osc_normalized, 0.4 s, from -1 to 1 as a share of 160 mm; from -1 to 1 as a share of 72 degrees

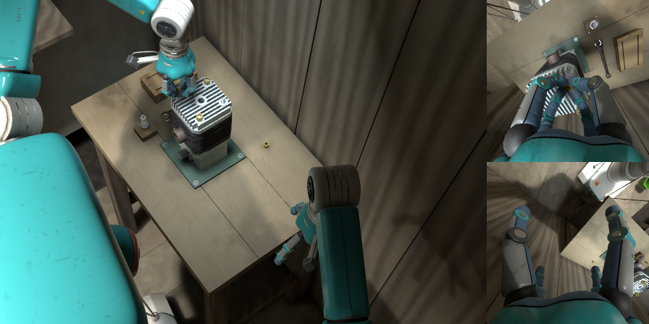R 453 -160 318, 0 0 -100, -1 100 0, 126, tips 0 -73 123, 72 0 123, 0 72 123, -72 0 123. L 387 309 244, -3 -6 -100, -51 86 -4, 9, tips 0 11 122, 10 0 122, 0 -11 122, -12 0 122. Base. Camera 94 -497 1399, 26 43 -86, 89 -45 4

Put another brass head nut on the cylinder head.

[0.000, 0.000, 0.000, 0.000, 0.000, 0.000, -1.00, 0.000, 0.000, 0.000, 0.000, 0.000, 0.000, 0.000, 0.000, 0.000, 0.000, 0.000, 0.000, 0.004, 0.007, 0.005, 0.000, 0.000, 0.000, 1.00, 0.000, 0.000, 0.000, 0.000, 0.000, 0.000, 0.000, 0.000, 0.000, 0.000, 0.000, 0.000, 0.000, 0.000, 0.000]
